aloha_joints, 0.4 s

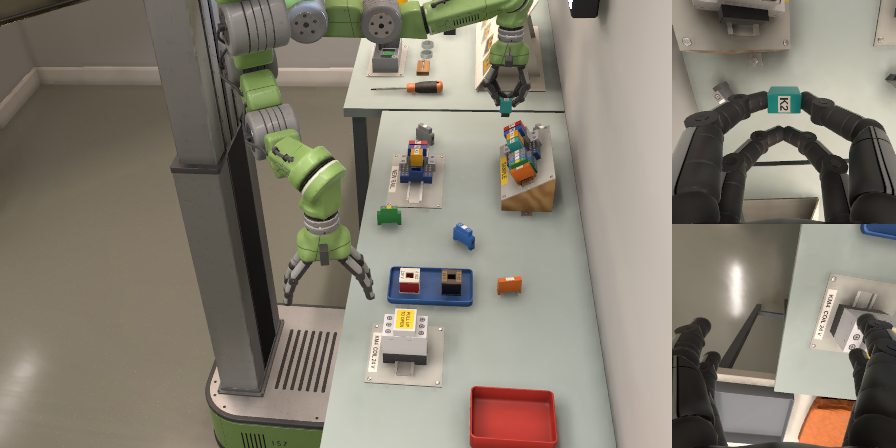R joints 62 -40 87 65 120 148 47, 240 -493 146, 0 0 -100, 98 19 0, 126, tips 18 -74 147, 18 74 147, -18 74 147, -18 -74 147. L joints 9 4 69 30 55 -131 37, 563 240 128, 0 -14 -99, -100 6 -1, 21, tips 19 18 145, 18 -19 146, -18 -5 146, -18 5 146. Torso joints 793. Base. Camera 487 -1551 1142, -16 77 -62, 99 15 -7
[0.158, 0.062, 1.203, 0.528, 0.967, -2.282, 0.644, 0.17, 0.019, 0.018, 0.145, 0.018, -0.019, 0.146, -0.018, -0.005, 0.146, -0.018, 0.005, 0.146, 1.077, -0.698, 1.524, 1.140, 2.090, 2.586, 0.821, 1.00, 0.018, -0.074, 0.147, 0.018, 0.074, 0.147, -0.018, 0.074, 0.147, -0.018, -0.074, 0.147, 0.793, 0.000, 0.000, 0.000]

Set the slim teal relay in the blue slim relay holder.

[0.051, -0.024, 1.250, 0.588, 1.063, -2.470, 0.193, 0.05, 0.019, -0.010, 0.131, 0.019, 0.022, 0.122, -0.018, 0.035, 0.115, -0.018, -0.035, 0.115, 1.078, -0.698, 1.524, 1.139, 2.090, 2.586, 0.821, 1.00, 0.018, -0.074, 0.147, 0.018, 0.074, 0.147, -0.018, 0.074, 0.147, -0.018, -0.074, 0.147, 0.793, 0.000, 0.000, 0.000]
